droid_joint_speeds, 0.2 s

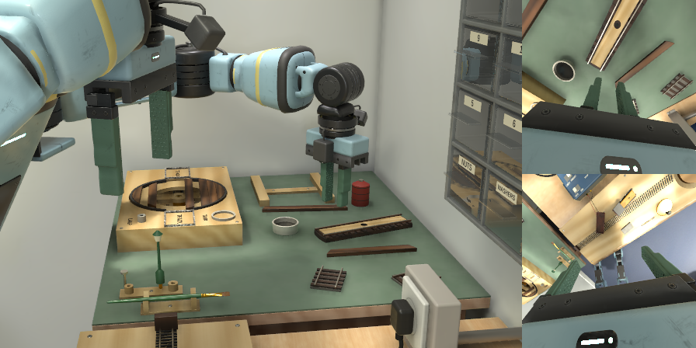R joints 135 25 -67 103 -69 115 -95, 422 -95 1119, 0 0 -100, 0 -100 0, 110. L joints 122 64 -92 83 91 -90 -105, 544 463 895, -1 0 -100, 82 -57 -1, 27. Torso joints 367. Base. Camera 700 -684 1316, -24 92 -31, 97 25 0

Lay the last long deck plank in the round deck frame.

[0.00, -0.01, 0.00, -0.01, -0.01, 0.00, -0.01, 0.00, -0.02, -0.04, 0.00, -0.07, 0.00, 0.01, -0.09, 0.75, 0.000, 0.001, 0.001, 0.00]
